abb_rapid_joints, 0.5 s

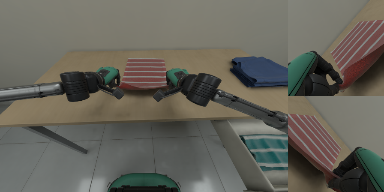R joints 64 53 -58 136 19 -82 56, 519 -121 890, 38 -9 -92, 91 21 36, 0, tips 14 39 126, 19 53 126, 4 51 127, -12 47 122, -27 49 109. L joints 108 64 -102 134 27 -61 73, 533 129 890, 39 0 -92, -88 27 -38, 0, tips 8 -44 122, 19 -51 124, 7 -45 63, -10 -43 56, -22 -42 51. Torso joints 160. Base. Head 0 35. Camera 189 0 1197, 66 0 -75, 0 -100 0
T_ROB_R: MoveAbsJ [64.5,53.0,-58.1,136.2,18.8,-82.2,56.0], vmax, fine, tool0;
T_ROB_R: g_MoveTo 0.0;
T_ROB_R: Set_thumb [14.4,39.3,126.2];
T_ROB_R: Set_index [19.3,52.7,126.2];
T_ROB_R: Set_middle [4.4,51.5,127.1];
T_ROB_R: Set_ring [-12.4,46.7,122.0];
T_ROB_R: Set_little [-27.5,48.6,109.5];
T_ROB_L: MoveAbsJ [107.6,63.5,-101.7,134.3,26.7,-60.7,73.0], vmax, fine, tool0;
T_ROB_L: g_MoveTo 0.0;
T_ROB_L: Set_thumb [8.2,-43.8,122.1];
T_ROB_L: Set_index [19.2,-50.8,124.3];
T_ROB_L: Set_middle [6.9,-44.8,63.0];
T_ROB_L: Set_ring [-10.1,-43.4,55.7];
T_ROB_L: Set_little [-21.9,-41.9,50.7];
Set_torso [160.4];
Set_base [0.0,0.0,0.0];
Set_head [0.0,35.1];

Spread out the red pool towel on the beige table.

T_ROB_R: MoveAbsJ [61.6,53.8,-59.0,136.8,21.4,-83.3,56.3], vmax, fine, tool0;
T_ROB_R: Set_thumb [17.0,64.2,117.3];
T_ROB_R: Set_index [19.4,37.3,120.9];
T_ROB_R: Set_middle [4.8,43.2,122.9];
T_ROB_R: Set_little [-27.5,49.4,109.1];
T_ROB_L: MoveAbsJ [105.0,63.1,-102.5,134.6,30.1,-61.2,72.6], vmax, fine, tool0;
T_ROB_L: Set_thumb [16.8,-59.5,115.8];
T_ROB_L: Set_index [19.8,-34.8,116.3];
T_ROB_L: Set_middle [6.9,-44.9,63.0];
T_ROB_L: Set_ring [-10.3,-43.7,55.5];
T_ROB_L: Set_little [-21.5,-41.9,50.7];
Set_base [-0.1,0.0,0.0];
